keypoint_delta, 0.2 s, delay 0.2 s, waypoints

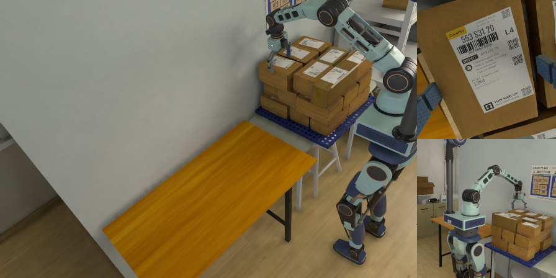R 234 991 1563, 9 99 10, 73 -13 67, 138. Base. Camera 2027, -11 68 72, 99 16 0

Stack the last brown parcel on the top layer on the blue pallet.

R506500506502501500502499500 B500500500
